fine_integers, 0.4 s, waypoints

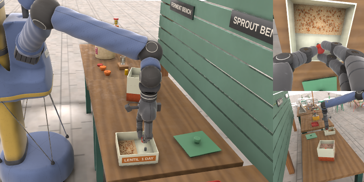R 559 -963 85, 0 8 -100, 8 99 8, 1, tips 0 -13 175, 15 14 178, -15 8 176. Base. Camera 290 -1808 706, 23 87 -43, 97 -24 4
55922,-96312,8510,-1243,-31315,-1252,125,0,-1268,17529,1517,1436,17766,-1517,779,17593,0,0,0

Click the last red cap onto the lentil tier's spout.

56640,-96481,4849,-1246,-31369,-1223,0,0,1432,16028,1517,-1080,16646,-1517,-921,16793,-1,2,3
